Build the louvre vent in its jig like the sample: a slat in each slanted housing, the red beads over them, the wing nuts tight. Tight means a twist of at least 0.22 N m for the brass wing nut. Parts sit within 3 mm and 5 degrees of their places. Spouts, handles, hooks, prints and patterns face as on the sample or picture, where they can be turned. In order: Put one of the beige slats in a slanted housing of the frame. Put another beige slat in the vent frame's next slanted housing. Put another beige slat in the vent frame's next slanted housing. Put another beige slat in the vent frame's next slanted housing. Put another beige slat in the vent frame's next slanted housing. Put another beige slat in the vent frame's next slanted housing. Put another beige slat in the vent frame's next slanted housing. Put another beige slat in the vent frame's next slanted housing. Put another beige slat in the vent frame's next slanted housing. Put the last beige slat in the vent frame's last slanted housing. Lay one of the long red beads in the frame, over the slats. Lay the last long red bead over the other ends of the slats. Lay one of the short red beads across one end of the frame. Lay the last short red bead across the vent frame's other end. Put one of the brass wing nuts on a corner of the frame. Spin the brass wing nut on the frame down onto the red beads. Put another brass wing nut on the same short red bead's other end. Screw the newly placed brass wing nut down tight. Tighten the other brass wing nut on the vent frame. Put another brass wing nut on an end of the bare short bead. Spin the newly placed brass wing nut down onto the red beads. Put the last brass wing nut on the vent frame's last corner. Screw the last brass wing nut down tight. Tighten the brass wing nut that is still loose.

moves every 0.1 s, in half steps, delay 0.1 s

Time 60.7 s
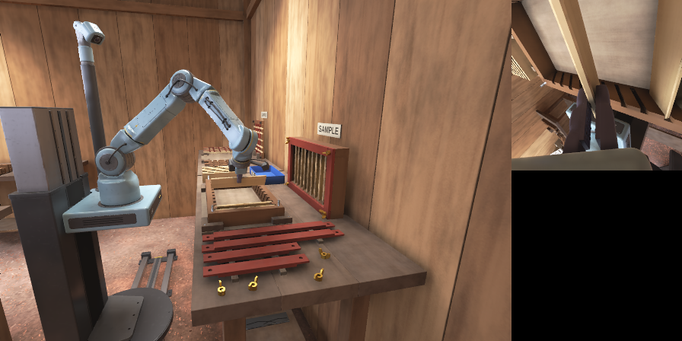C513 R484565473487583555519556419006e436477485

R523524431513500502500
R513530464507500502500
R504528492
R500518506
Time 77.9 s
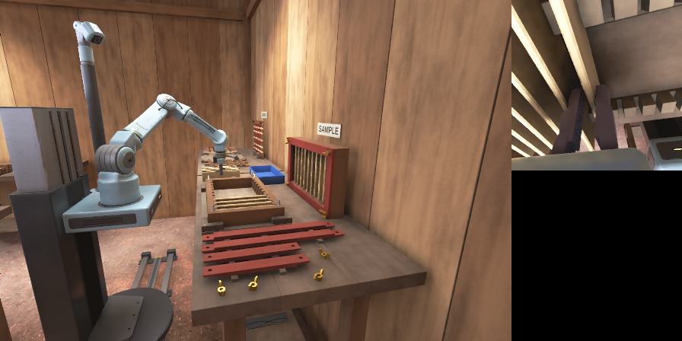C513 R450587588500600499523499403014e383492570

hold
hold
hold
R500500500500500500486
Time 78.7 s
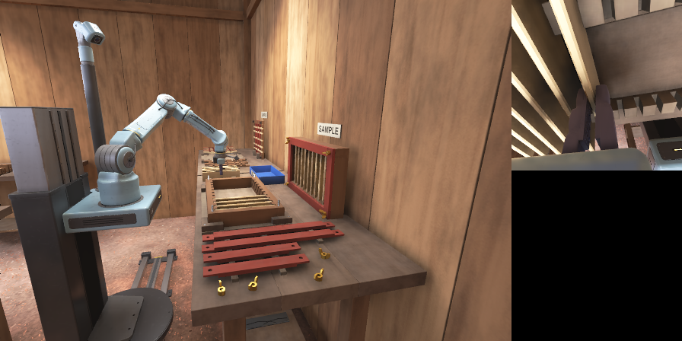C513 R450587588500600500523500403006e383492570

R499480498
R500456500
R500430500e482470485
R502414495e474470486
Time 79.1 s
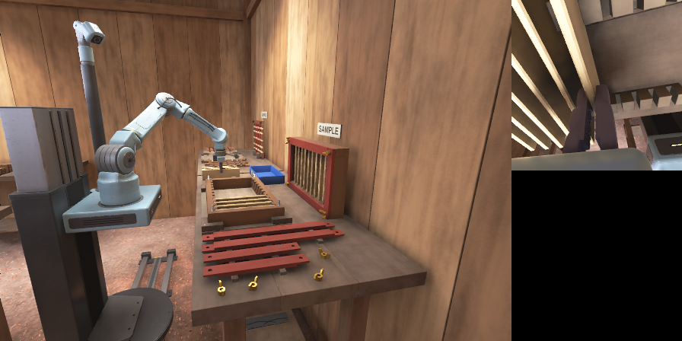C513 R450580588500600500523500403006e381488567

R506408485503500501500e480464477
R514428459507500502500
R523464426514500504500
R531490405516502505500
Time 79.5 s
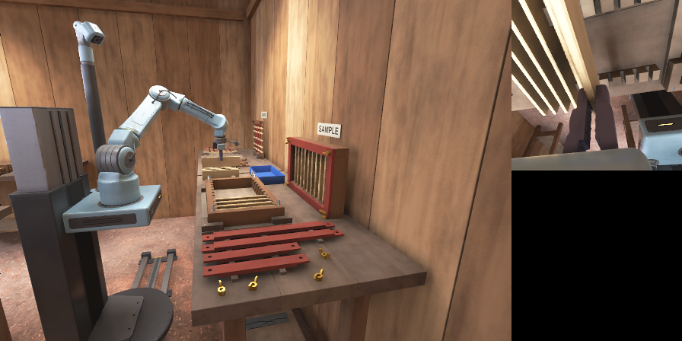C513 R451564584500600502523502403006e378481563

R533500398516502505500
R530502397516500505500
R531502399518500504500e559466433
R533504400518500504500e564470427
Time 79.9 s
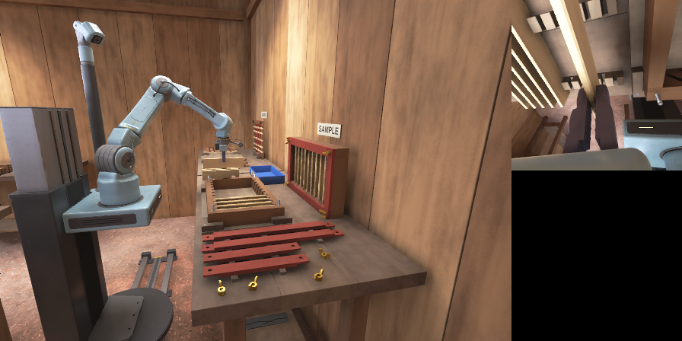C513 R458563562496599515522515404006e389472550

R533502400516500505500
R533502398516500505500
R533502398518500504500
R531502399518500502500
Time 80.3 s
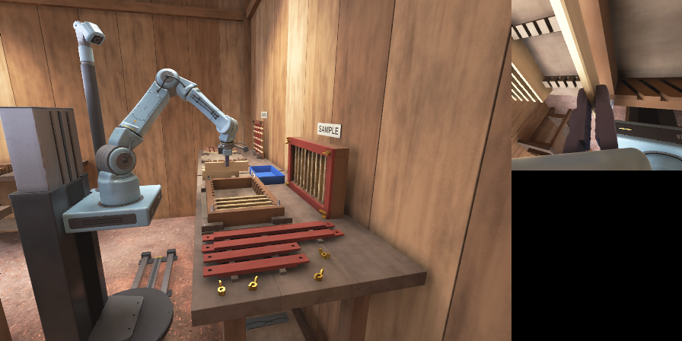C513 R465564540493596528522529407006e403467535

R533502398518500502500
R533502400518500504500
R533502400516500505500
R533502398516500505500
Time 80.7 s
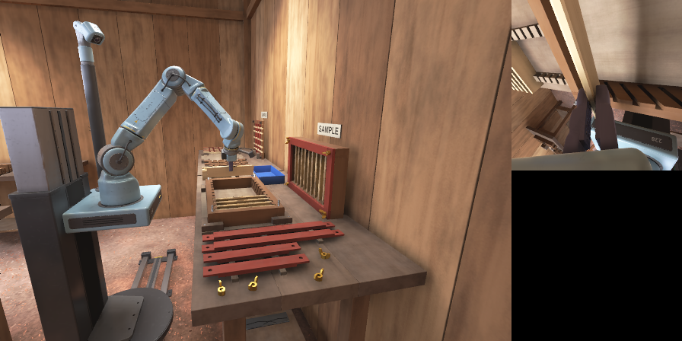C513 R472564518491591541521542412006e416468520

R531502399518500504500
R533502398518500504500
R534500397518500504500
R531506407516500503500
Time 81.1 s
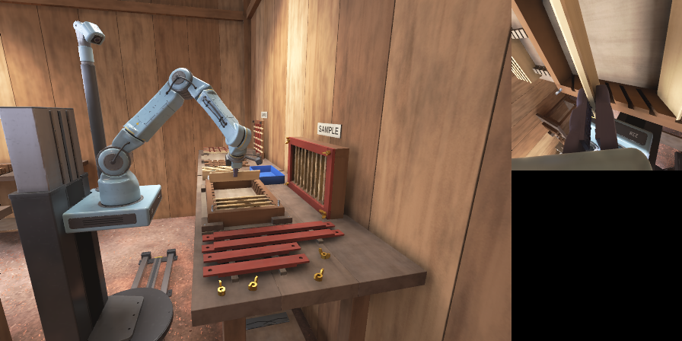C513 R479565495487584553519554418006e429473503

R528520416516502503500
R520528440511502502500
R509532476505500502500
R500524500
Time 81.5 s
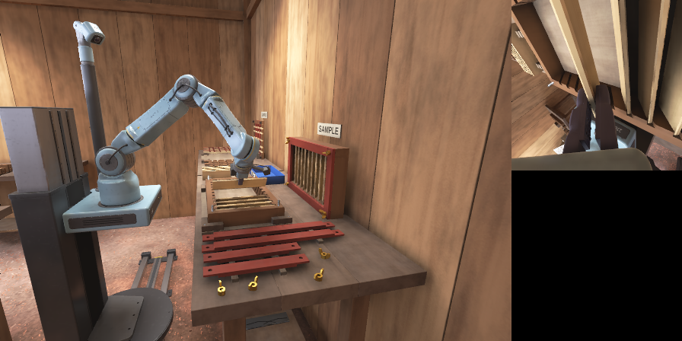C513 R485568477486577562517564425006e439481486

hold
R500502500
hold
hold
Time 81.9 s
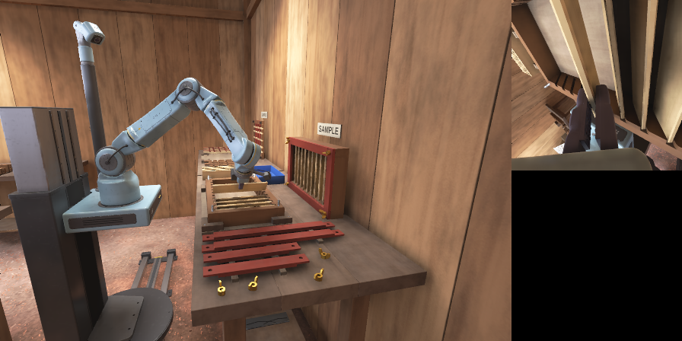C513 R485571477485577562517564425006e441483486

R498508507
R496516514
R497520516502500499500
R497520516
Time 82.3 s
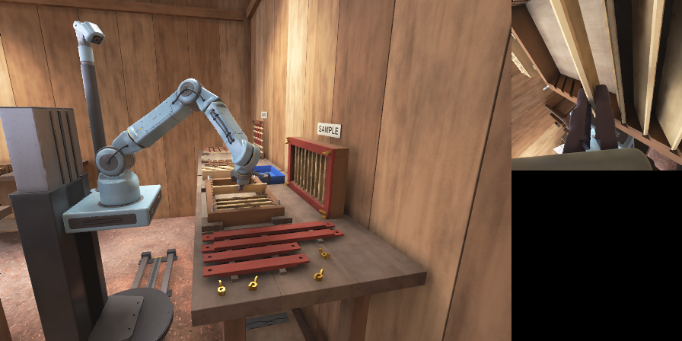C513 R485574479485577562517564425006e441484487

R495526521
R493532528
R493534530
R493534528
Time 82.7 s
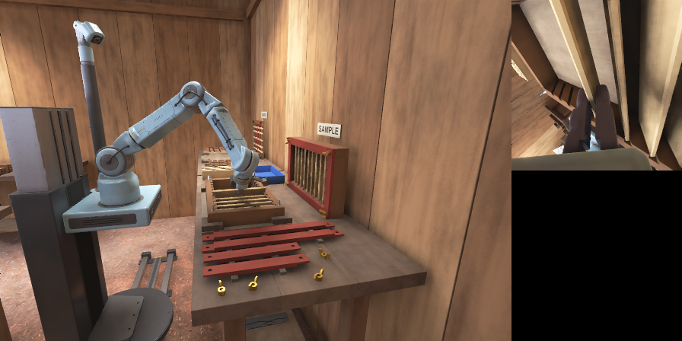C513 R483580484485576563517565426006e443486490

R494530525
R496524520
R498512511
R499504503
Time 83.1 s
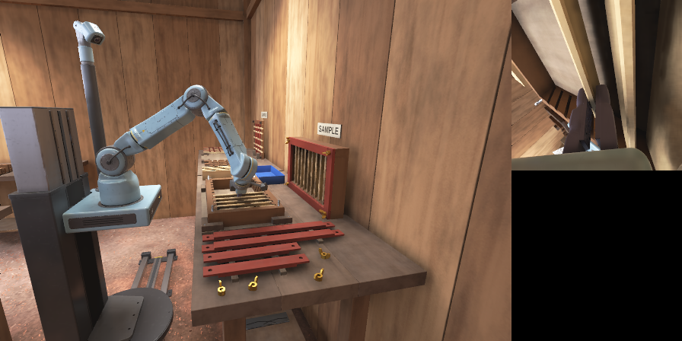C513 R482586489485576563517565426006e444489493

hold
hold
R500500500499500498510
R500500500497500499508
hold
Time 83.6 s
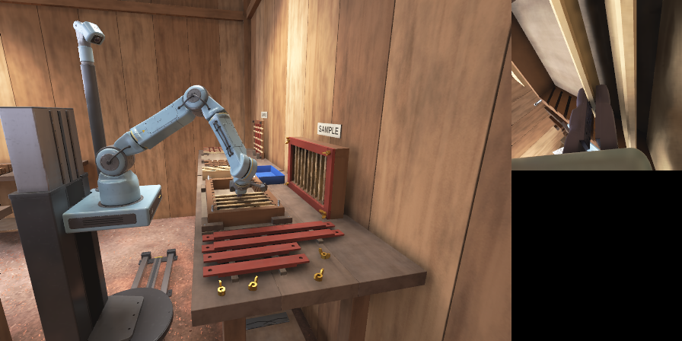C513 R482586489486576563517565426006e445489493

hold
hold
hold
R502494495
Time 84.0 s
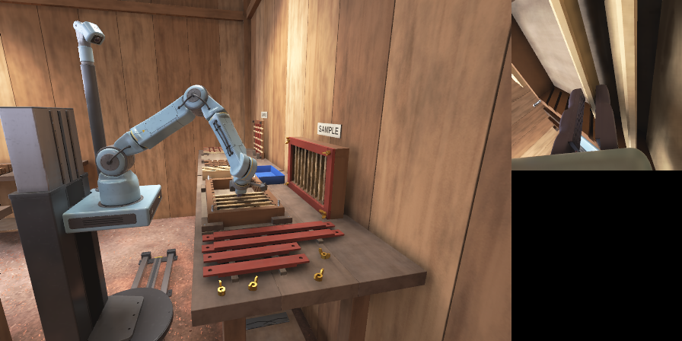C513 R482586489486577562517564425014e444489494

R504486486
R507472472
R509452459
R504442473
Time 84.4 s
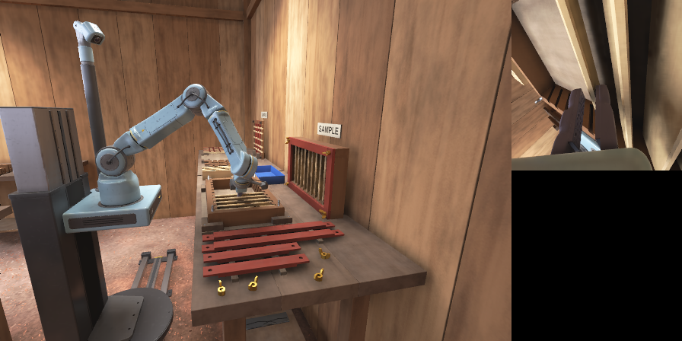C513 R483583486486577562518564425014e444488492

R491448518493500498500
R479466562489500498500
R471484588489498498500
R469496595489500498500
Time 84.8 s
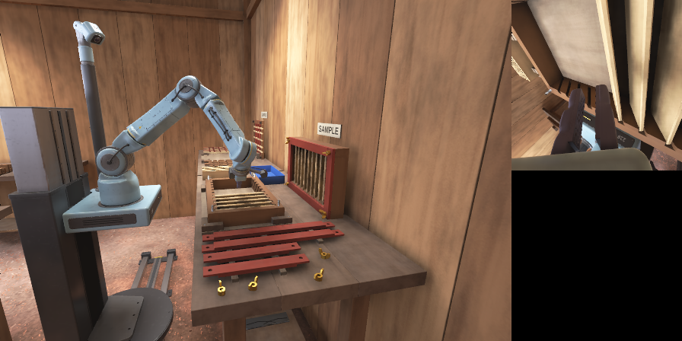C513 R482572489487580559518560422014e437479496

R469498601487500498500
R468498598487500498500
R468500598489500498500
R468498598489500498500
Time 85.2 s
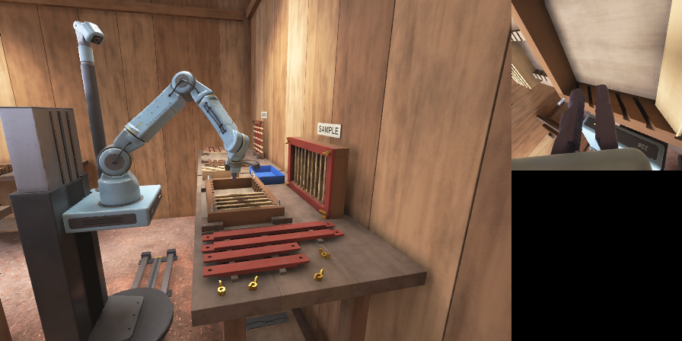C513 R475571510488585551519552417014e427473513

R469498600488500496500
R470498597488500496500
R468498598487500498500e442496571
R471498599487500498500
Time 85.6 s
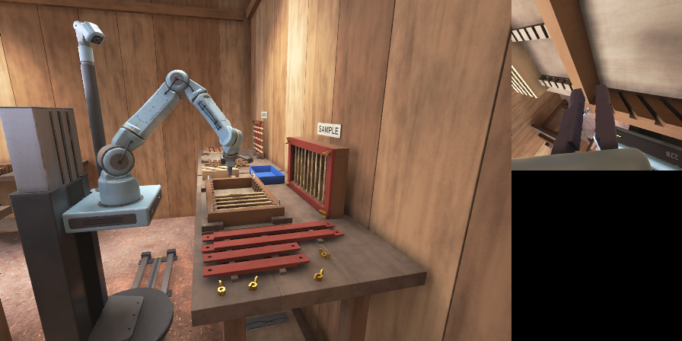C513 R468571532490590543521544413014e415470527

R469498600489500498500
R468498598489500498500
R470498597489500498500
R471498601488500496500
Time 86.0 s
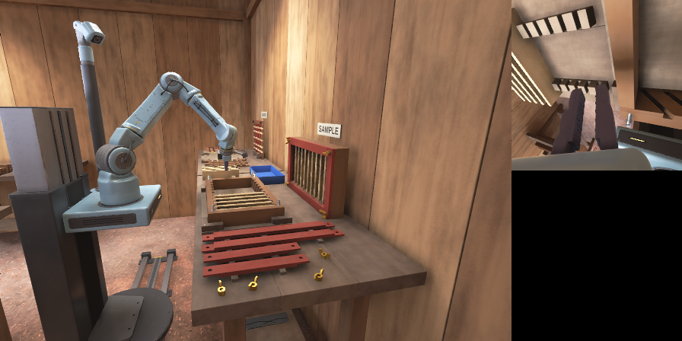C513 R461571554492594534521535409014e402471541

R471496599488500496500
R468498598489500498500
R469502600489500498500
R471510595489498498500
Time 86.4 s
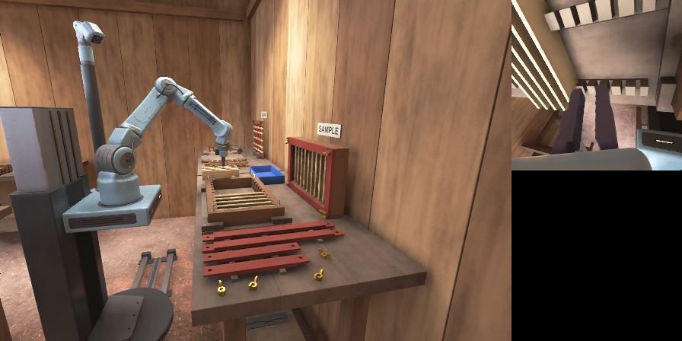C513 R454570578494597525521525406014e388477556

R473516588490500497500
R479520569493500498500
R485518548495500498500
R493510523497500499500
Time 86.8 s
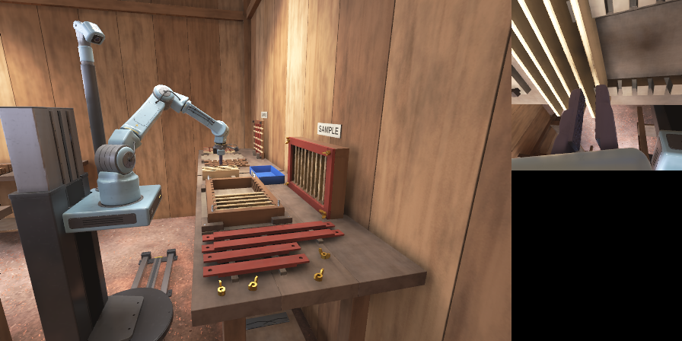C513 R448573594496598518522519404014e383483563

hold
R500500500
hold
hold
R502510495491500499500
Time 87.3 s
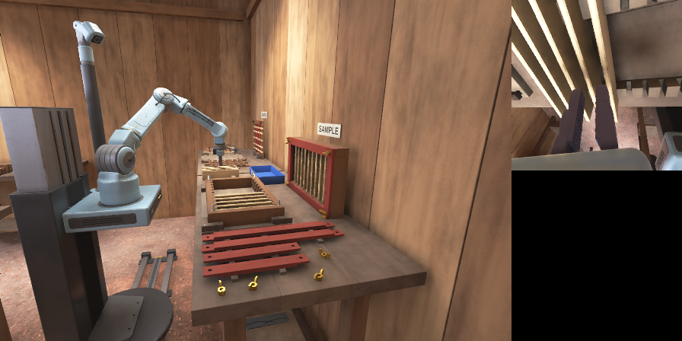C513 R448574597496598517522517404014e381485565

R503520490484500497500
R502528487479500495500
R503532484477500495500
R501536491484500497500
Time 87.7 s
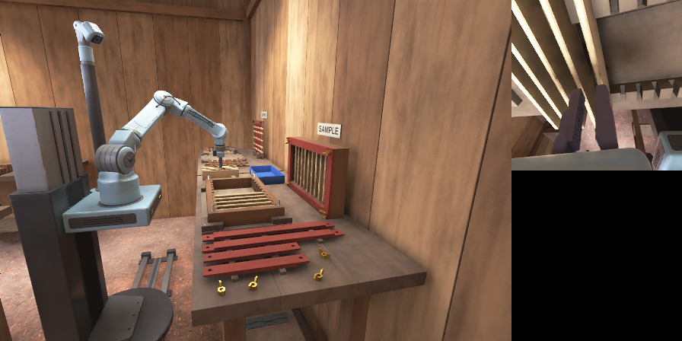C513 R448578595498600507522507403014e380489569

R501536497
R501528502
R501522504
R499512504
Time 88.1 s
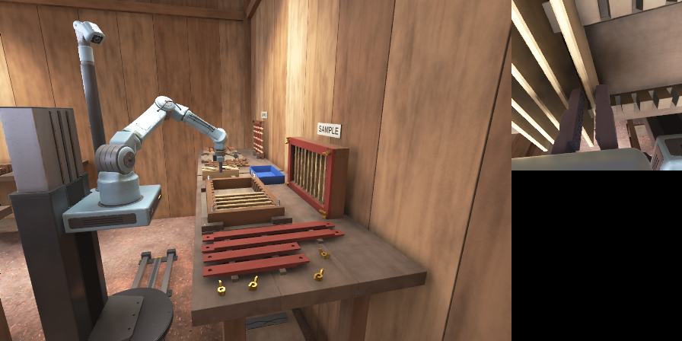C513 R448585594500600500522500403014e380495572

hold
hold
hold
R500500500500500500486
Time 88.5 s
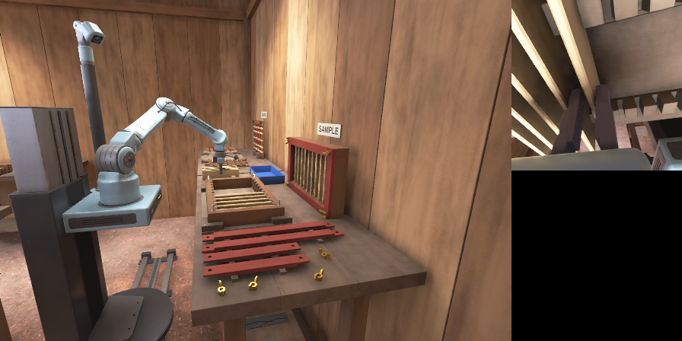C513 R448587595500600500522500403014e380496573

hold
hold
hold
hold
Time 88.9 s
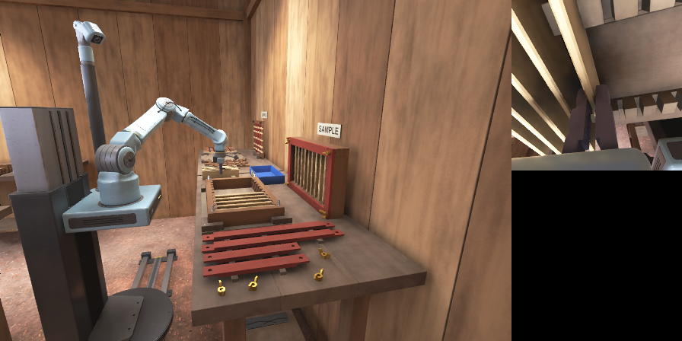C513 R448587595500600500522500403006e380496573

hold
R499492498
R499480498
R500458500
R501432502e480478490
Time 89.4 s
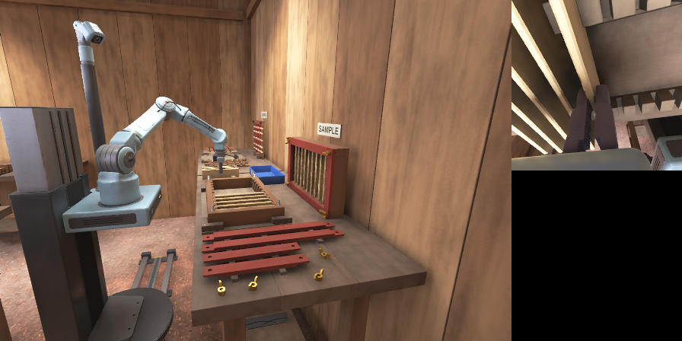C513 R448585595500600500522500403006e380495572

R502414495e475474489
R504408488502498499500e484460478
R512428462507500502500
R520464430512500504500
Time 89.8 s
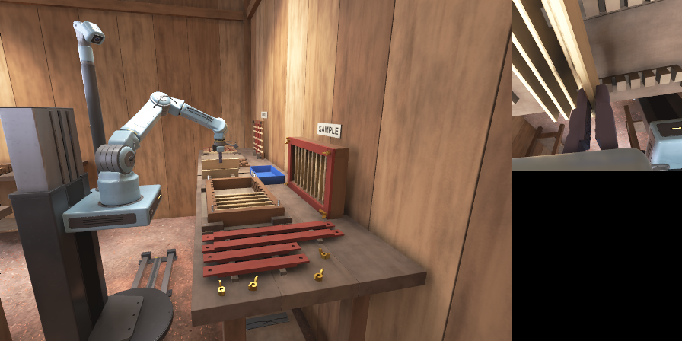C513 R449568593500600501523501403006e376488569

R529488407514500504500
R532498402516500505500
R531502400518500504500
R533504400518502504500
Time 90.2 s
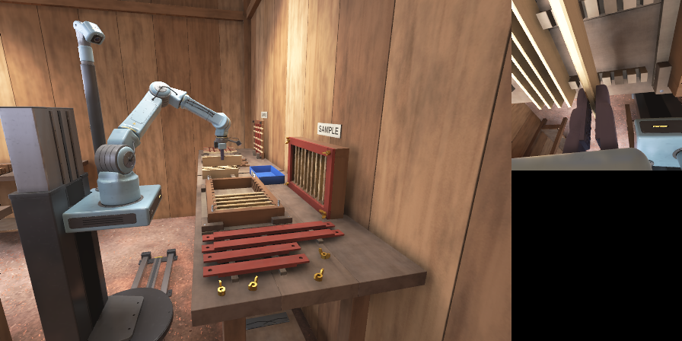C513 R455563573497599513523514404006e386475555

R531504400518502504500e561466432
R531502400516500505500e563470430
R531500399516500505500
R533502400518500504500
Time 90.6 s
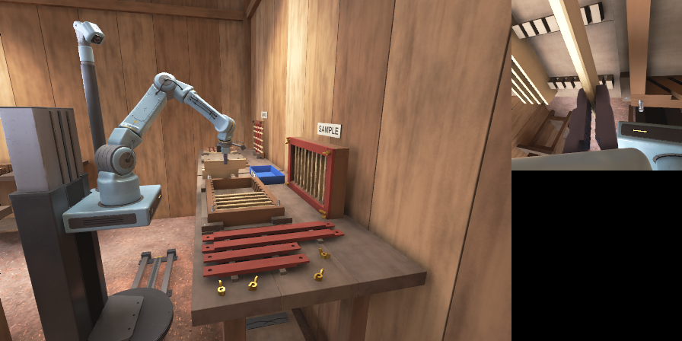C513 R461564553494597525522526406006e396470544

R532502402518500504500
R531502400518500504500
R532502402516500505500
R534502402516500505500
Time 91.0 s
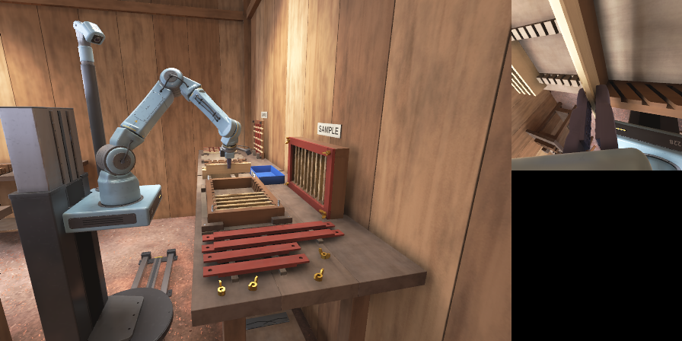C513 R468564531491592538521539410006e410468529

R533502400518500504500
R531502400518500502500
R531502400518500502500
R533502400518500504500
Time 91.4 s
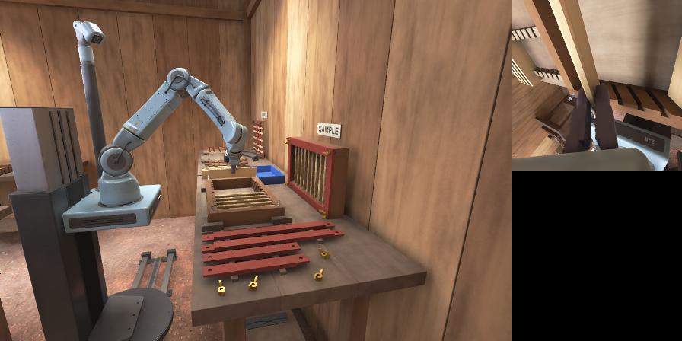C513 R475564509488586550519551416006e424471513

R531508407516500505500
R528520421514500504500
R519528445511500502500
R509530476
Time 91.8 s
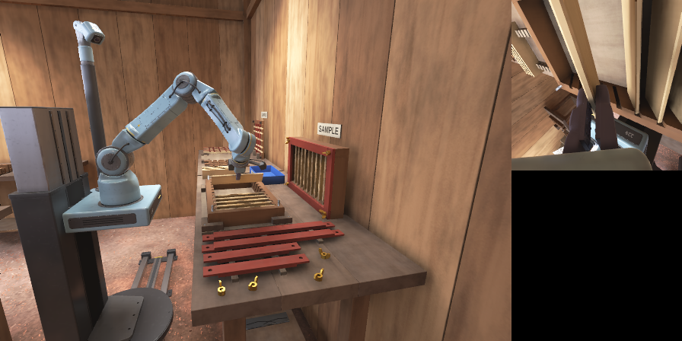C513 R482567489486578560518562424006e436478496

R500522500
R499512504
hold
hold
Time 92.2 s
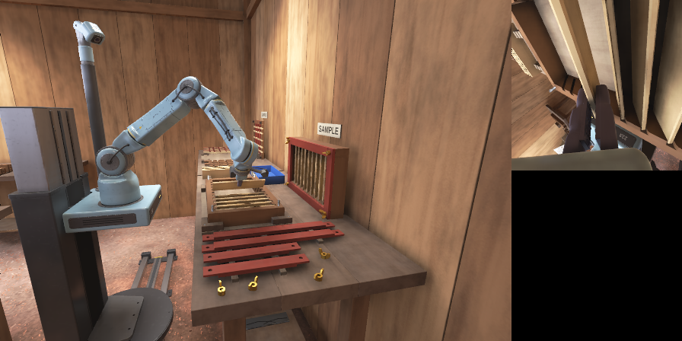C513 R483571487485577562517564425006e439481493

R500498500
hold
R500500500
R498508507
R496514514
R495518516
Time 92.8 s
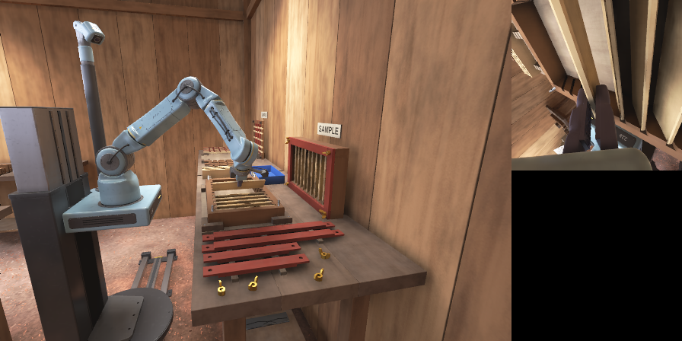C513 R483572487486577562517564425006e439482494

R495522516
R495528521
R495532527
R493534530
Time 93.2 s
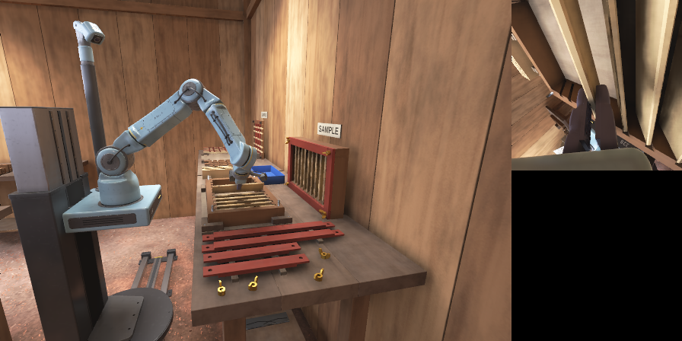C513 R482577491485577562517564425006e440484496

R493534530
R494532525
R496524518
R497512510
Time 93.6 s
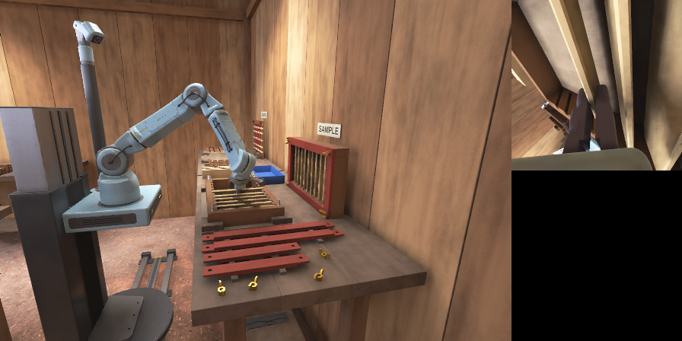C513 R480585498485577562517564425006e443488501

hold
R500500500
hold
R500500500500500500510
R500500500500500500508
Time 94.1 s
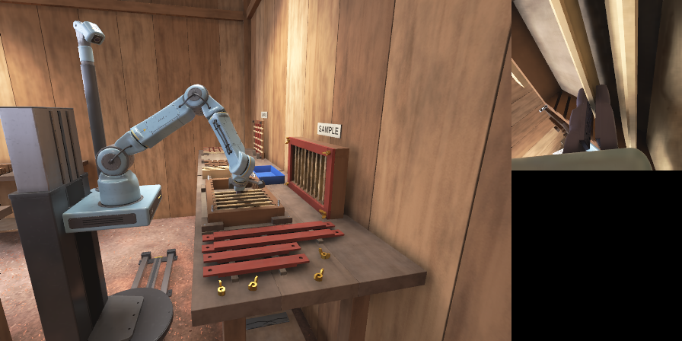C513 R480586498485577562517564425006e443488501

hold
hold
R502498499
R503490490
